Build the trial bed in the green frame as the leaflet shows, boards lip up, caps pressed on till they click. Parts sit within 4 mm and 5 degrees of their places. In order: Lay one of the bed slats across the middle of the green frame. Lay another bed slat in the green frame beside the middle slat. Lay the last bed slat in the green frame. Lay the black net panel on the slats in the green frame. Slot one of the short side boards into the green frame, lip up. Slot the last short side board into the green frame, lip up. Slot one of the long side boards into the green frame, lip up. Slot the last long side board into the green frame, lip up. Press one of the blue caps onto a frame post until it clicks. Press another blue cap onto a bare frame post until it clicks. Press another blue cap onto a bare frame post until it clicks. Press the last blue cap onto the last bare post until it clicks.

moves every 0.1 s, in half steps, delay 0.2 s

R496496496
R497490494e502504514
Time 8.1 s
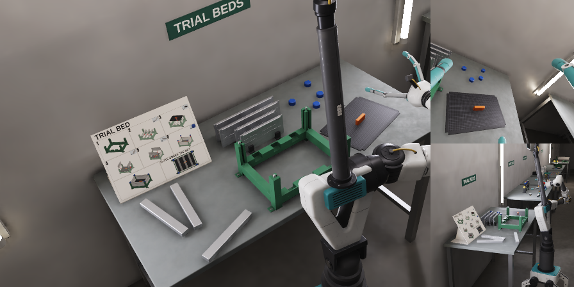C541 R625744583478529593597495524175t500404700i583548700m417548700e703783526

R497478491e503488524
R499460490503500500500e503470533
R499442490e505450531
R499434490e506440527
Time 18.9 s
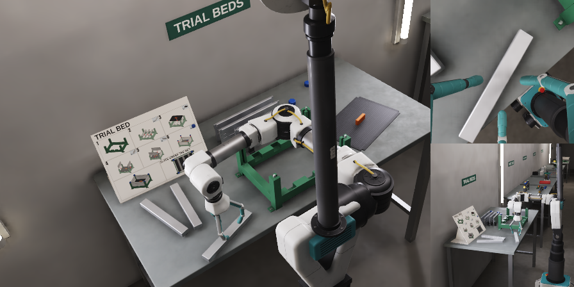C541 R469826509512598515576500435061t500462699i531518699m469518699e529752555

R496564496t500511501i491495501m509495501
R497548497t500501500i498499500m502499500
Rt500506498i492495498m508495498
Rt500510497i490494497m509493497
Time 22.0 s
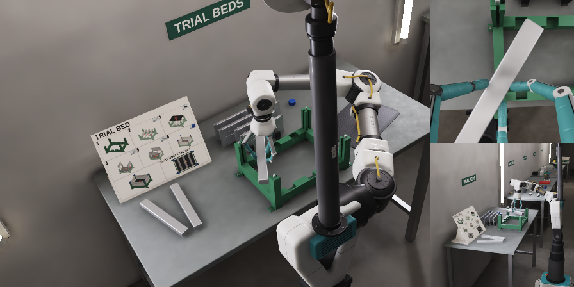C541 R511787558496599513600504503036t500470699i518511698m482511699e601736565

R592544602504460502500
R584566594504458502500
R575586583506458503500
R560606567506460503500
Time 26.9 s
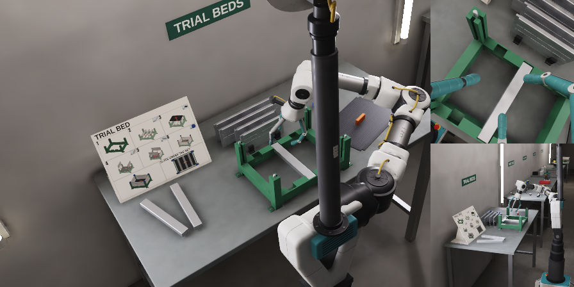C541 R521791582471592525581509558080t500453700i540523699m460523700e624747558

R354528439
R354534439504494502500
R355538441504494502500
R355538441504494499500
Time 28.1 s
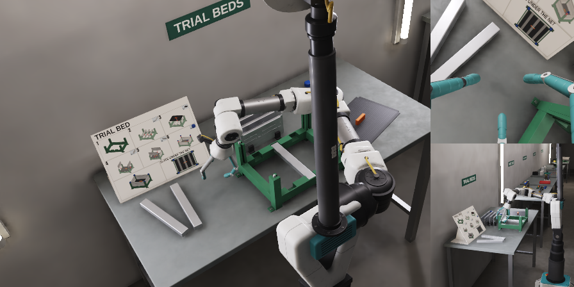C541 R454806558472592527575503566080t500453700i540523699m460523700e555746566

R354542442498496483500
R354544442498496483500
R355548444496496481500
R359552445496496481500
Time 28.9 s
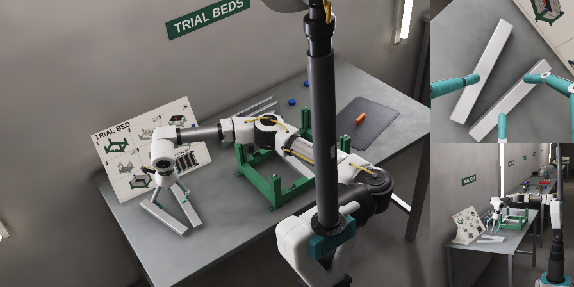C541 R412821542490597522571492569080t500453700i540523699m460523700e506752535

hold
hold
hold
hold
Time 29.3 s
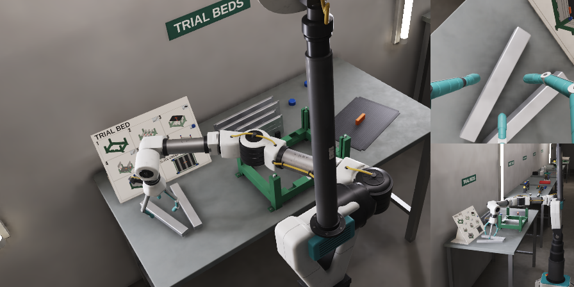C541 R406826540493597521571489570080t500453700i540523699m460523700e501754529

hold
R501498499
R503512500t500506500i495497501m505497500
R506534500500498500500t500511500i490495501m510494500
R506556500500496500500t500512500i490494500m511494500
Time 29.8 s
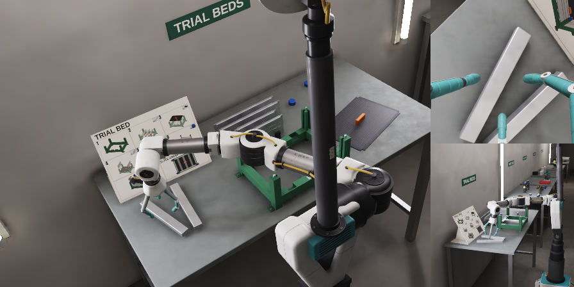C541 R406826540493597522571490570078t500454700i539522699m461523700e501754529

R504566502t500512500i489494500m511494500
R503558500t500512500i489494500m511494500
R503538497t500502499i497498499m504498499
R502518496501500501500t500505499i493496498m507495498
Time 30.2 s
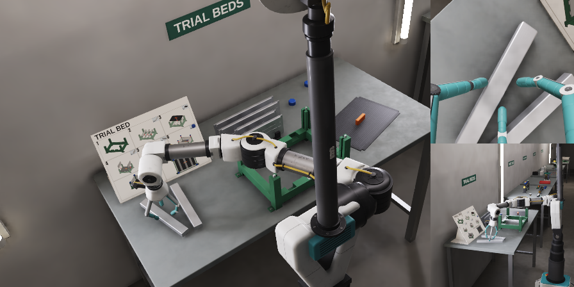C541 R407835540493597521569490571046t500470700i525515700m475515700e502759529

Rt500507498i492494497m508493497
R500502497t500511498i490492497m508493497
Rt500512497i490490497m509492497
Rt500513497m508491497
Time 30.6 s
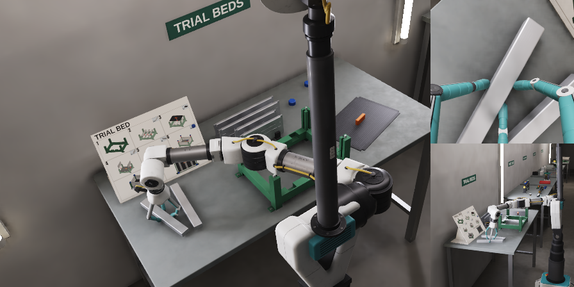C541 R407837540492597522570490571039t500471699i520514698m480514698e502760530

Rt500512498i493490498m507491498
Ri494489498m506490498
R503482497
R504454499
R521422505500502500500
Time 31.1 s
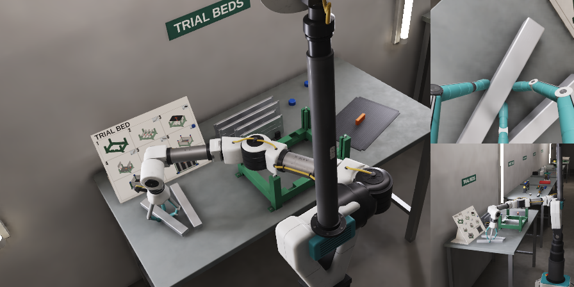C541 R407837540492597522570490571037t500471699i519513699m481513698e502760530

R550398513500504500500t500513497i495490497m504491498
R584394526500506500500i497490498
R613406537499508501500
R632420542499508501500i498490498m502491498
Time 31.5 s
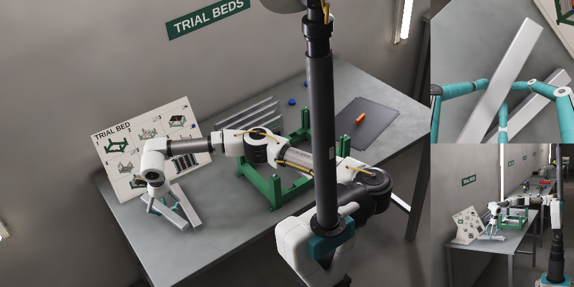C541 R412825542492597522571490570036t500470700i518512698m482512698e507753536

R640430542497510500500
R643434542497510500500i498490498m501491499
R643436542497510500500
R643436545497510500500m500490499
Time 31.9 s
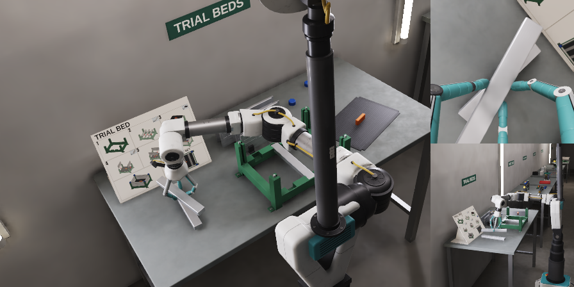C541 R432813548492597522574491567036t500470700i518511698m482512698e525747552

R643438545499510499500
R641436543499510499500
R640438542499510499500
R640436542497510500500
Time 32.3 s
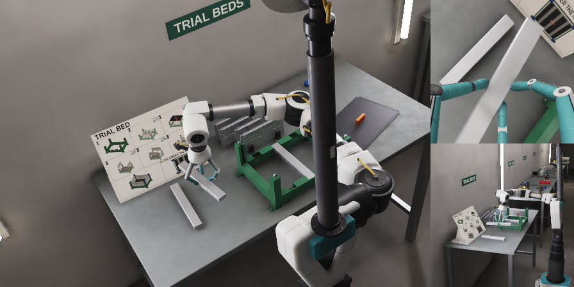C541 R454804555492597521577492563036t500470700i518511698m481511699e545743562

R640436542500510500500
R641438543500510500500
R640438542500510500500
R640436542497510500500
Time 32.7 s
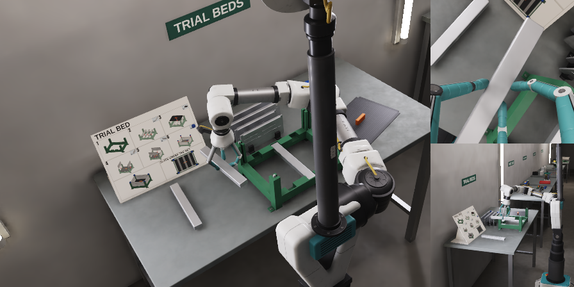C541 R476795562493597521580493559036t500469700i518511698m481511699e566739567

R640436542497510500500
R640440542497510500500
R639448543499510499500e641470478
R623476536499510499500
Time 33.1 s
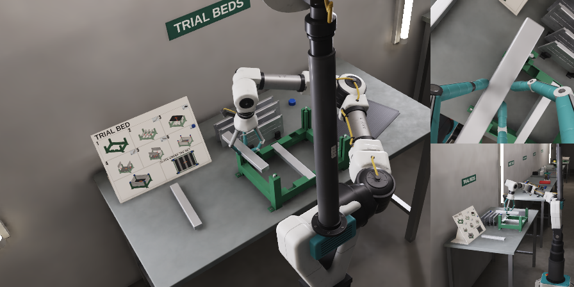C541 R498786569493598520583495555036t500469700i518511698m481511699e587738567

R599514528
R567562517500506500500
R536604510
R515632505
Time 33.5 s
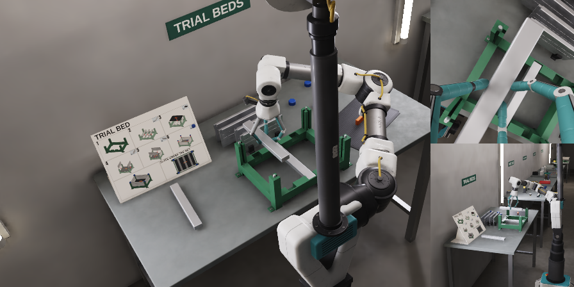C541 R515785574494598520586495551036t500469700i518511698m481511699e604737564

R504648499t500515496i499491498
R500646497
R499632496
R500600494e516540499
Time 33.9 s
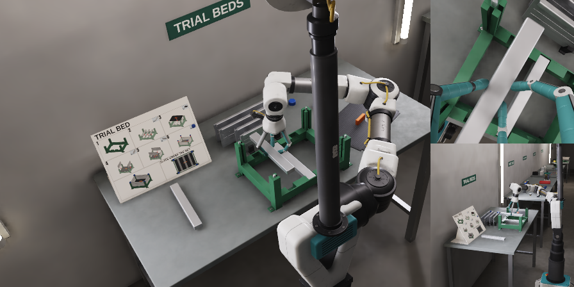C541 R517807575494598520586495551036t500470699i518512698m481511699e608746564

R500562494
hold
hold
hold
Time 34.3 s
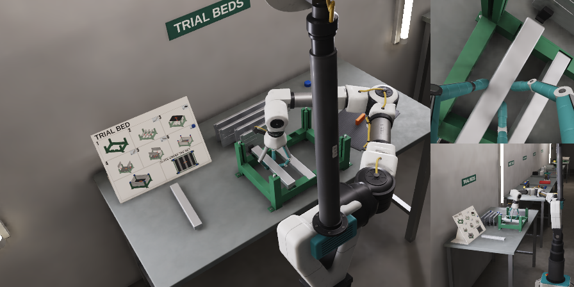C541 R517820575494598520586495551037t500470699i518512698m481511699e609751564

hold
hold
R501494501501498507500
R503494506504496513500
R503504506504498513500
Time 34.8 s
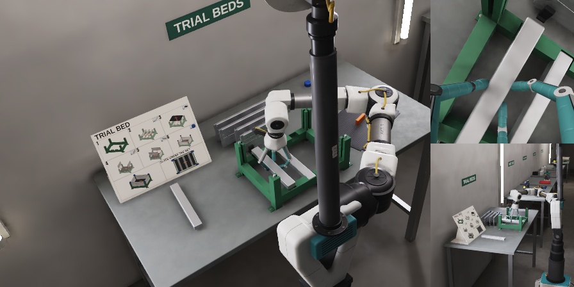C541 R517820575494598520586495551037t500470699i518512698m481511699e610751564

R503516500504498510500
R503520492
R505516485
R505512487494500497500
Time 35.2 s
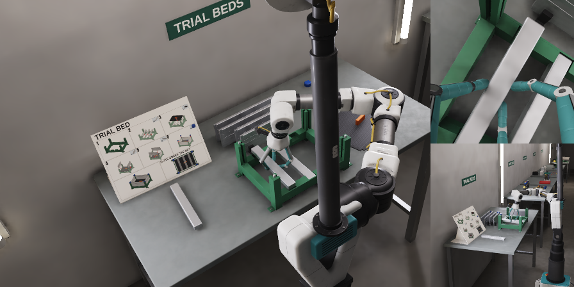C541 R517822576488597522586499552037t500470699i518512698m481511699e614753563

R502516493489500494500
R497524500488500492500
R496532501490500493500
R497524500
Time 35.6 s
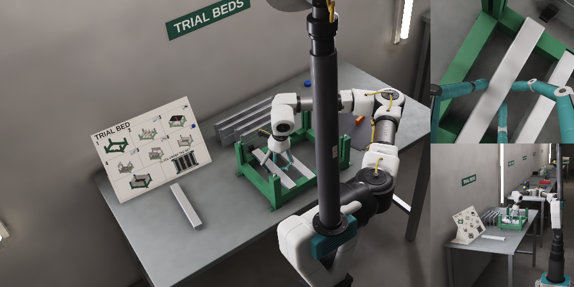C541 R517825575489598519586500552037t500470699i518512698m481511699e614754563

R497514500
hold
hold
hold
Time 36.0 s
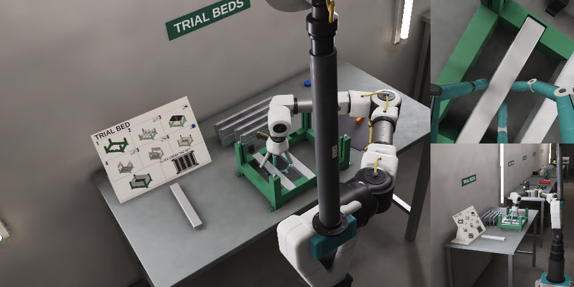C541 R517828575491598516586499552036t500470699i518512698m481511699e612755564

Rt500507498i500495499m501495499
R500498497t500500501i500500501m500500501
Rt500499500i501501500m499501500
R500494497t500499500i502501500m498501500
R500472497t500499500i503501500m497501500
R499442496501500501500t500498500i503501500m497501500
R495404494504500510500t500491500i510505501m489506501
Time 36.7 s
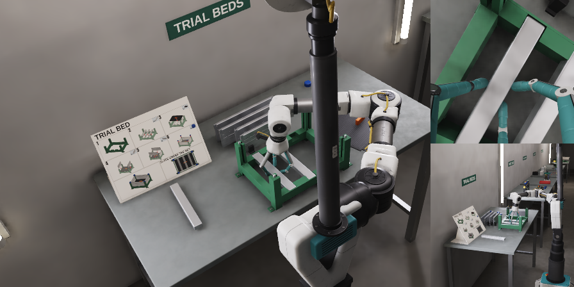C541 R517827575491598516586499552041t500467699i520513698m480513699e612755564

R485382490509502519500t500487500i515508501m484508500e527460488
R464378482513502526500t500486500i517509501m483509500
R437390474516504529500t500493500
R405424465515502527500t500499500
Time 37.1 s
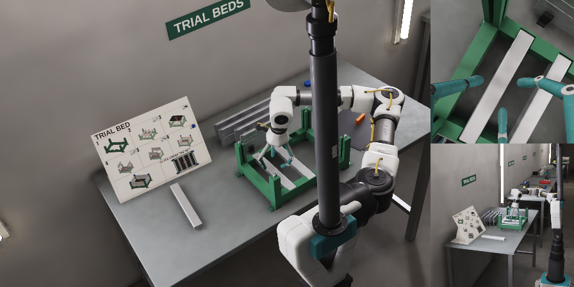C541 R515812575484597520586504551072t500454700i535521699m464521699e614750563

R381460460512504524500i502501500
R367492457508502520500
R361514457505504514500e389502527
R360526455e373498522
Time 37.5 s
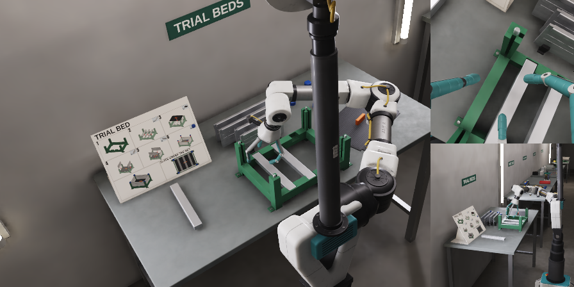C541 R499803570472592527586511550081t500452700i540524699m460523699e605747565

R357532455501504504500e359498516
R357532455501504499500e347504509
R356532457500506494500e342506500
R356534457498506489500
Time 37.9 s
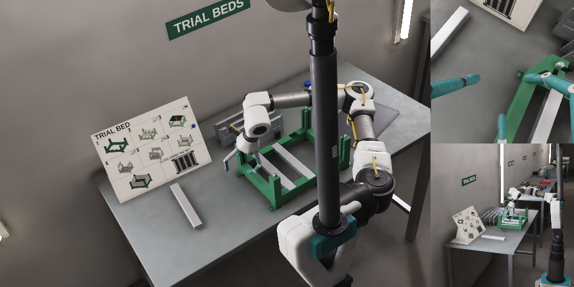C541 R477807565470591528586514549081t500453700i540524699m460523699e583746569

R354532455496506484500
R354532455495506480500
R354534455497506476500
R356540457495508472500
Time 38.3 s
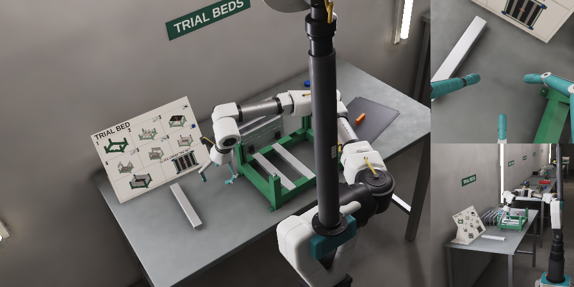C541 R455813559478594527589508546081t500453700i540524699m460523699e556747566

R360548458495508472500
R382556465495508472500
R409558473497506473500
R444544484
